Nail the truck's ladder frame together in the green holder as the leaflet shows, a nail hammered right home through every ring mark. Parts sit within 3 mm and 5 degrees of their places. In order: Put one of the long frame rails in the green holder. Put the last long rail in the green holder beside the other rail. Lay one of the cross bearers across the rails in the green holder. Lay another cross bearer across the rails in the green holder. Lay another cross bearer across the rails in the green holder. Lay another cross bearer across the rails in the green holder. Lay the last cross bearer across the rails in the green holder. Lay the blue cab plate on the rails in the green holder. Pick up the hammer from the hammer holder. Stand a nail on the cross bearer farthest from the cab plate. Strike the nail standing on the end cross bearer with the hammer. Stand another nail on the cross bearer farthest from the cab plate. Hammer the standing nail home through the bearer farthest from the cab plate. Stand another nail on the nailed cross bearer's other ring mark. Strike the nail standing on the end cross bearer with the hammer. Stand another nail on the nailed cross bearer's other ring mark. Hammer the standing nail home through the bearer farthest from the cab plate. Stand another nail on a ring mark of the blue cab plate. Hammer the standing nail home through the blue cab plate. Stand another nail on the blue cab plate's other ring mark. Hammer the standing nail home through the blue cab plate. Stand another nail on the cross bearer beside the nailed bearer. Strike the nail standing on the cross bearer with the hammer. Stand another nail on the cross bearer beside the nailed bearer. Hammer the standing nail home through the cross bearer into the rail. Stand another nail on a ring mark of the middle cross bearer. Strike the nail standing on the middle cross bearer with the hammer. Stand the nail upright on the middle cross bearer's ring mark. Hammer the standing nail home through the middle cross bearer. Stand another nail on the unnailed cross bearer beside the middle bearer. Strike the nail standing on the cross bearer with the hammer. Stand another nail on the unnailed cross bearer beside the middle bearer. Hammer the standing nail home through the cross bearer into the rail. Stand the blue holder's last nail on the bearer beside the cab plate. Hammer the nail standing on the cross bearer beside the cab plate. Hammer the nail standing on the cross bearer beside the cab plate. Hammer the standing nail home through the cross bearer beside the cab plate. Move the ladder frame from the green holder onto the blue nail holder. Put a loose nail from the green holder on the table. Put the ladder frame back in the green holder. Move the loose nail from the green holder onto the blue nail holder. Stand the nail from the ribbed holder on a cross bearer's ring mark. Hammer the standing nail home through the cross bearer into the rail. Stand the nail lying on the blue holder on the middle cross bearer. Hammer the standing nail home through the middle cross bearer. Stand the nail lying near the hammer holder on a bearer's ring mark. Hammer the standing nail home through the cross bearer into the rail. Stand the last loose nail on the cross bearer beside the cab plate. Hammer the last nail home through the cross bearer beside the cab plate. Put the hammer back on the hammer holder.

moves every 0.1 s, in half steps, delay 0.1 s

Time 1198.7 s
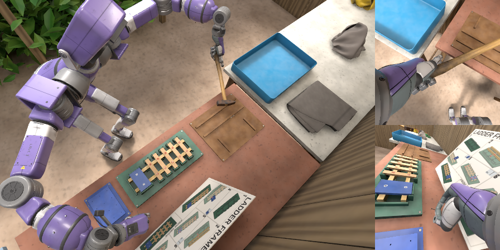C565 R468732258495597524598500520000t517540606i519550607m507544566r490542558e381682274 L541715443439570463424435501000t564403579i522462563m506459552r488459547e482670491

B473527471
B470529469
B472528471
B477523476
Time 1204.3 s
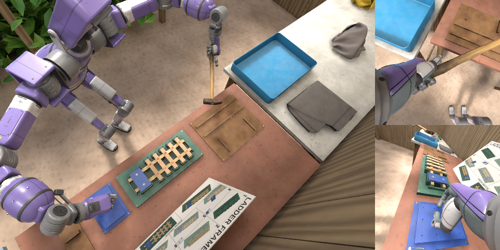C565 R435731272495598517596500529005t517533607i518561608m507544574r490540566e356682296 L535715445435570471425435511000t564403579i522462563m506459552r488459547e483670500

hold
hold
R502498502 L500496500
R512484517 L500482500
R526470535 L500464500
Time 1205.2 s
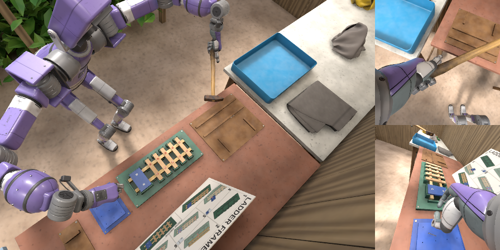C565 R445723285496599515597500524005t517533607i518561608m507544574r490540566e357681296 L535705445435570471425435511000t564403579i522462563m506459552r488459547e483667498

R572498574494526495500 L500456502
R576498579494526495500e531490493 L500456500
R574498577494526495500 L500458500
R574498575494526495500 L500464500
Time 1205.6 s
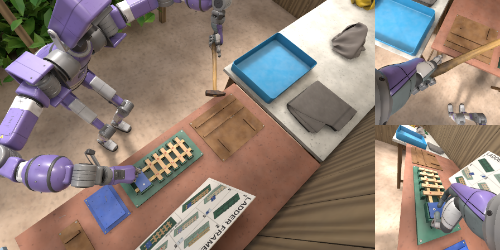C565 R461723301501599511600498506005t517533607i518561608m507544574r490540566e364679295 L535696445435570471425435511000t564403579i522462563m506459552r488459547e483663496

R576500577494528495500 L500476500
R574500575494528495500
R574500577494528495500e586486503
R574500577494528495500
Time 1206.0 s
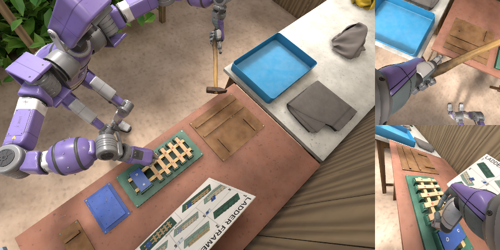C565 R477723317505600506599495486005t517533607i518561608m507544574r490540566e381678295 L535692445435570471425435511000t564403579i522462563m506459552r488459547e484662496

R574498577492528495500
R576498577492528495500
R574498575494526495500e612492540
R574500577494526495500e613488553
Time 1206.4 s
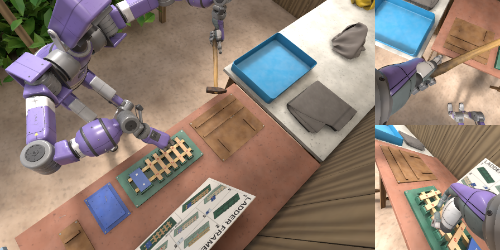C565 R494722334509600500594491466005t517533607i518561608m507544574r490540566e405676302 L535692445435570471425435511000t564403579i522462563m506459552r488459547e484662495

R571500572494526495500
R565498567494524495500
R550500554494518497500
R534500536496512498500
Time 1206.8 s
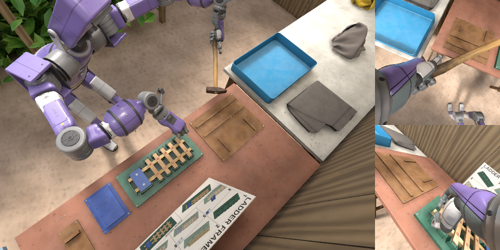C565 R509722349511599494586487450005t517533607i518561608m507544574r490540566e425675315 L535693445435570471425435511000t564403579i522462563m506459552r488459547e484662496

R518500518498506498500
hold
hold
R498500500
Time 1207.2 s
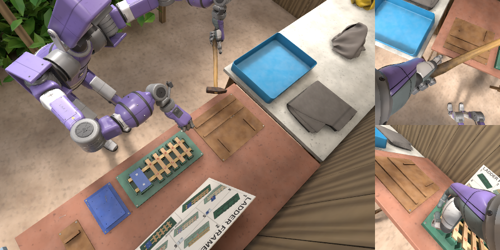C565 R512722352512599492584486447005t517533607i518561608m507544574r490540566e429675318 L535692445435570471425435511000t564403579i522462563m506459552r488459547e484662496

hold
hold
L502498500
L502500500
hold
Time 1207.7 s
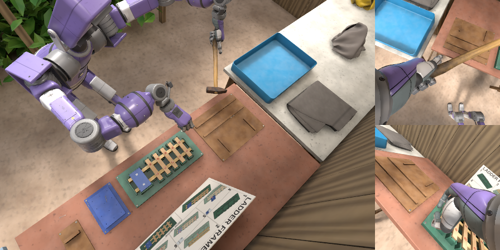C565 R512722352512599492584486447005t517533607i518561608m507544574r490540566e428675318 L535692445435570471425435511000t564403579i522462563m506459552r488459547e484662495

hold
hold
Rt504502501i499503502m500500501
Rt524513502i498517510m499502517r500499507
Rt541530495i500547510m497526545r499508533
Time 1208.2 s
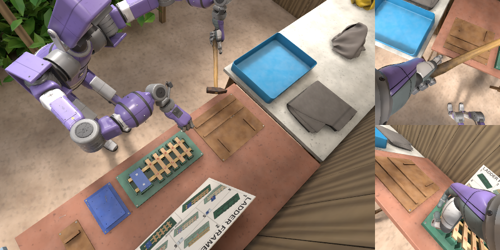C565 R512722352512599492584486447004t524535608i517566612m506543578r490540567e428675318 L535693445435570471425435511000t564403579i522462563m506459552r488459547e484662495

Rt542545482i506566495m495578545r495550553
Rt523552470i508557484m499606509r493594531
Rt499546469i508531484r494595497
Rt487529480i505511491r496558477
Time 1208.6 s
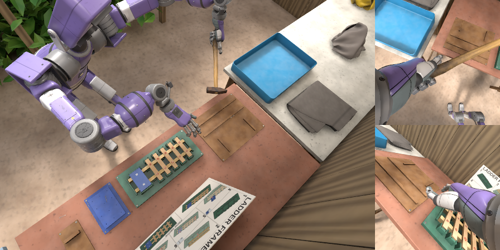C565 R512722352512599492584486447033t568592581i524636605m503644611r483625614e428675318 L535693445435570471425435511000t564403579i522462563m506459552r488459547e484662495

Rt489511493i501499501m501506493
Rt496494506i495478516m499479514r500496503
Rt496479512i491444526m499431519r502451521
Rt487465513i493423519m501401487r506409502
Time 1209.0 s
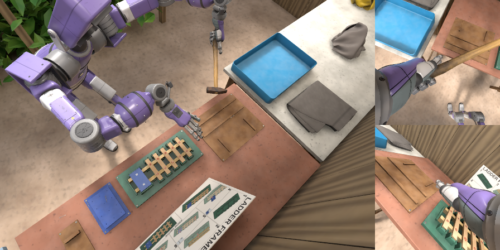C565 R512722352512599492584486447009t555596581i520615619m503624621r483629610e428675318 L535693445435570471425435511000t564403579i522462563m506459552r488459547e484662495

Rt474456504i497436506m503419458r507410463
Rt472461497i500465498m502462456r505447451
Rt480476494m501492478
Rt490488497i500499500m500498493
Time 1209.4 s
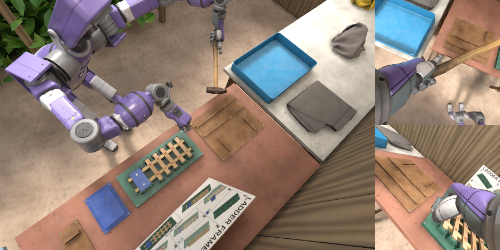C565 R512722352512599492584486447000t526549584i516554626m506544579r490540572e428675318 L535693445435570471425435511000t564403579i522462563m506459552r488459547e484662495

Rt496497498i500498500m500500495r500500494
Rt497497498r500501495 B501501500
Ri501495499 B504505500
B509510499
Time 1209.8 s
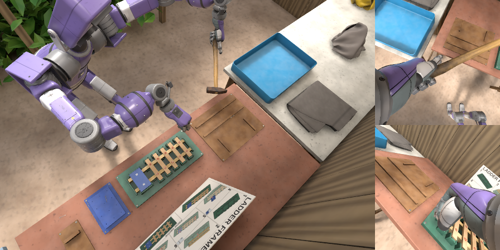C565 R512722352512599492584486447000t521545581i517551626m506544575r490540566e429675318 L536692446435570471425435511000t564403579i522462563m506459552r488459547e485662496

B513515498
Ri500499500 B517519498
B521524498
B525528497
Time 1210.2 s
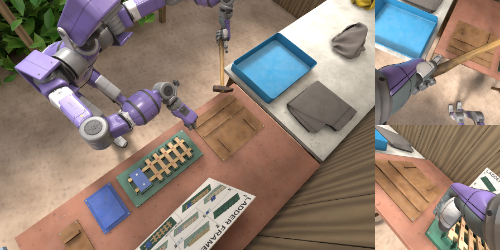C565 R522722355512599492583486447000t521544580i518547624m506544575r490540566e439675322 L546693449435570471425435511000t564403579i522462563m506459552r488459547e495662499

B528531496
B530534496
B531536497
B532536497
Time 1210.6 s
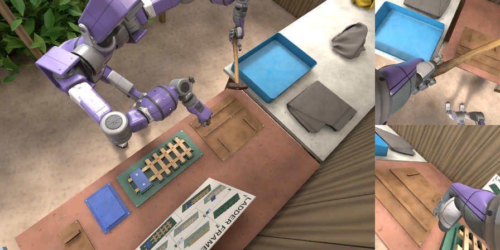C565 R539722361512599492583486446000t521544580i517548624m506544575r490540566e456675328 L565693454435570472425435512000t564403579i522462563m506459552r488459547e514662505

B532536496
B533537496
B532536496
B530534497
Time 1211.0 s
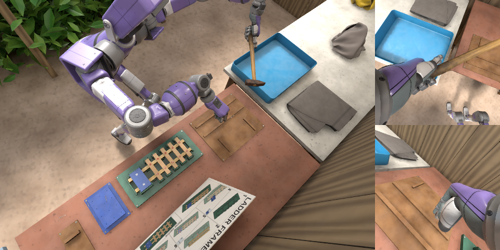C565 R559722367511599492582486445000t521544580i517548624m506544575r490540566e474675335 L585693459434570473425435513000t564403579i522462563m506459552r488459547e534662511

B528531497
B525528497
B522525497
B519521498
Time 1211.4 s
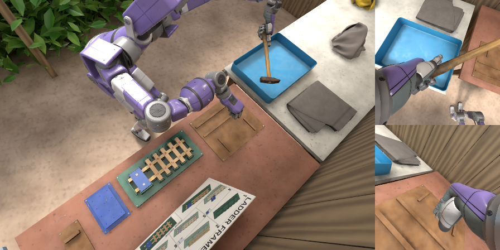C565 R574722371511599492582486444000t521544580i517548624m506544575r490540566e489675340 L601693463434570473425435513000t564403579i522462563m506459552r488459547e551662515

B514516499
B510511499
B506506499
hold
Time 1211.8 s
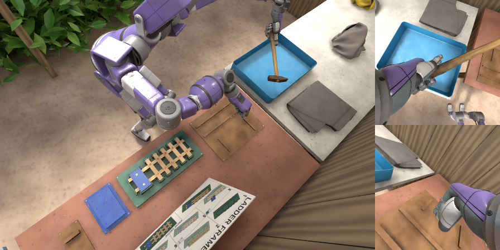C565 R580722373511599492582486444000t521544580i517548624m506544575r490540566e495675342 L608693465434570473425435514000t564403579i522462563m506459552r488459547e558662517

hold
hold
hold
hold
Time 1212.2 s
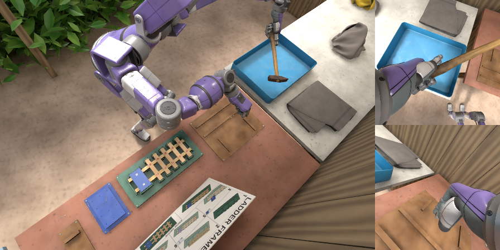C565 R580722373512599492582486444000t521544580i517548624m506544575r490540566e495675342 L607693465434570473425435514000t564403579i522462563m506459552r488459547e558662517

hold
hold
R497518506
R495536511
R492546515
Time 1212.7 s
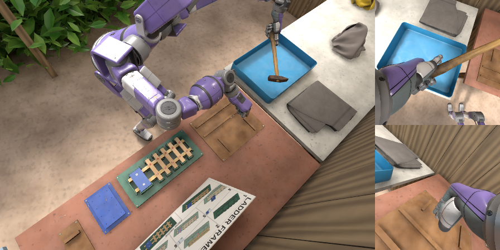C565 R580725373511599492582486444000t521544580i517548624m506544575r490540566e496678342 L607693465434570473425435514000t564403579i522462563m506459552r488459547e558662517

R493546513
R493542513
R495530510502502500500
R495522508e502506502
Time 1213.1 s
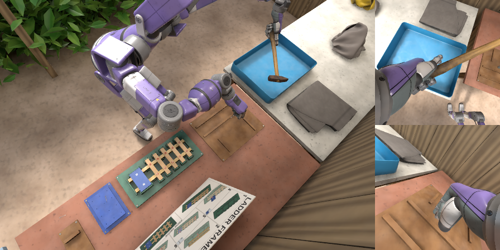C565 R578734376511599492581486444000t521544580i517548624m506544575r490540566e497683343 L607693465434570473425435514000t564403579i522462563m506459552r488459547e558662517

R497516506500500500500
hold
hold
hold
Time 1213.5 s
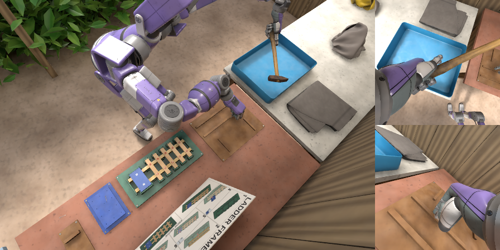C565 R578737377511599492581486443000t521544580i517548624m506544575r490540566e497683343 L607693465434570473425435514000t564403579i522462563m506459552r488459547e558662517

R498500500
R498502500
R500504500
R500504500
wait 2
